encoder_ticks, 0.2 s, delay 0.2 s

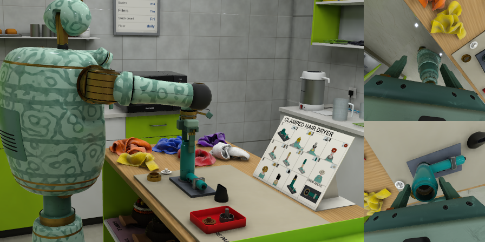R joints 86 30 -94 87 -127 100 51, 500 -152 163, -1 -2 -100, -42 -91 2, 72. L joints 106 63 -97 123 134 -111 111, 376 270 287, -1 0 -100, 26 -96 0, 86. Torso joints 423. Base. Camera -750 -1437 647, 67 71 -21, 73 -68 3
3026,2391,980,3039,602,3184,2633,72,3257,2761,948,3448,3569,787,3315,86,423,0,0,2048

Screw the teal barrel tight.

3074,2389,909,3045,670,3119,2118,72,3257,2761,949,3448,3569,787,3315,86,423,0,0,2048
